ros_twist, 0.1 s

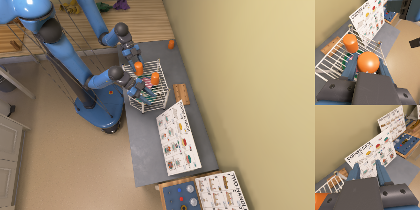R 564 -394 1207, 81 -30 -50, -34 -94 0, 44. L 474 -177 1191, 46 -53 -71, -76 -65 -1, 51. Base. Camera 570 -815 1997, 4 44 -90, 100 6 7

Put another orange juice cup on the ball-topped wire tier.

right_twist: {linear: {x: 0.000, y: 0.000, z: 0.000}, angular: {x: 0.00, y: 0.00, z: 0.00}}
right_gripper: {position: 0.044}
left_twist: {linear: {x: 0.029, y: -0.108, z: -0.023}, angular: {x: 0.08, y: -0.02, z: -0.52}}
left_gripper: {position: 0.041}
cmd_vel: {linear: {x: 0.000, y: 0.000}, angular: {z: 0.00}}
